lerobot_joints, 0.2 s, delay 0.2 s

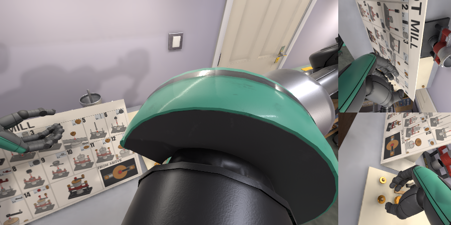R joints 73 143 -118 128 131 -27 -82, 134 -448 65, 2 1 -100, 92 39 2, 32, tips 15 24 125, 23 70 126, 7 71 126, -10 40 66, -21 39 59. L joints 82 -4 -75 66 103 -68 140, 419 -286 283, -27 -95 -17, 1 -18 98, 30, tips 15 -24 124, 21 -69 126, 4 -69 125, -12 -70 122, -28 -72 109. Torso joints 336. Base. Head -73 38. Camera 44 -83 565, 20 -76 -62, -96 -29 4
{"right_j1.pos": 72.8, "right_j2.pos": 143.2, "right_j3.pos": -118.4, "right_j4.pos": 128.2, "right_j5.pos": 130.9, "right_j6.pos": -27.3, "right_j7.pos": -81.7, "right_grip.pos": 33, "right_thumb_x.pos": 14.7, "right_thumb_y.pos": 23.6, "right_thumb_z.pos": 124.7, "right_index_x.pos": 23.5, "right_index_y.pos": 70.1, "right_index_z.pos": 125.9, "right_middle_x.pos": 6.5, "right_middle_y.pos": 70.9, "right_middle_z.pos": 125.7, "right_ring_x.pos": -9.9, "right_ring_y.pos": 40.3, "right_ring_z.pos": 66.0, "right_little_x.pos": -20.9, "right_little_y.pos": 39.3, "right_little_z.pos": 59.4, "left_j1.pos": 81.8, "left_j2.pos": -4.1, "left_j3.pos": -74.9, "left_j4.pos": 66.1, "left_j5.pos": 103.2, "left_j6.pos": -67.9, "left_j7.pos": 139.9, "left_grip.pos": 31, "left_thumb_x.pos": 15.3, "left_thumb_y.pos": -24.3, "left_thumb_z.pos": 124.3, "left_index_x.pos": 20.9, "left_index_y.pos": -69.2, "left_index_z.pos": 125.6, "left_middle_x.pos": 4.1, "left_middle_y.pos": -68.9, "left_middle_z.pos": 125.4, "left_ring_x.pos": -12.4, "left_ring_y.pos": -69.8, "left_ring_z.pos": 121.7, "left_little_x.pos": -27.5, "left_little_y.pos": -72.0, "left_little_z.pos": 109.1, "t1.pos": 336.0, "forward.pos": 0.0, "left.pos": 0.0, "turn_left.pos": 0.0, "pan.pos": -73.3, "tilt.pos": 37.8}

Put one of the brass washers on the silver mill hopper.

{"right_j1.pos": 74.7, "right_j2.pos": 141.7, "right_j3.pos": -122.7, "right_j4.pos": 126.7, "right_j5.pos": 129.8, "right_j6.pos": -25.3, "right_j7.pos": -83.3, "right_grip.pos": 33, "right_thumb_x.pos": 14.7, "right_thumb_y.pos": 23.5, "right_thumb_z.pos": 124.7, "right_index_x.pos": 23.5, "right_index_y.pos": 70.1, "right_index_z.pos": 126.0, "right_middle_x.pos": 6.5, "right_middle_y.pos": 70.8, "right_middle_z.pos": 125.7, "right_ring_x.pos": -10.0, "right_ring_y.pos": 40.3, "right_ring_z.pos": 66.0, "right_little_x.pos": -21.3, "right_little_y.pos": 39.1, "right_little_z.pos": 58.7, "left_j1.pos": 81.8, "left_j2.pos": -4.1, "left_j3.pos": -74.9, "left_j4.pos": 66.2, "left_j5.pos": 103.2, "left_j6.pos": -67.9, "left_j7.pos": 139.9, "left_grip.pos": 31, "left_thumb_x.pos": 15.2, "left_thumb_y.pos": -24.4, "left_thumb_z.pos": 124.0, "left_index_x.pos": 20.9, "left_index_y.pos": -68.4, "left_index_z.pos": 125.1, "left_middle_x.pos": 4.1, "left_middle_y.pos": -68.9, "left_middle_z.pos": 125.4, "left_ring_x.pos": -12.4, "left_ring_y.pos": -69.7, "left_ring_z.pos": 121.7, "left_little_x.pos": -27.5, "left_little_y.pos": -71.9, "left_little_z.pos": 109.1, "t1.pos": 336.1, "forward.pos": -0.1, "left.pos": -0.1, "turn_left.pos": 0.0, "pan.pos": -73.2, "tilt.pos": 37.8}
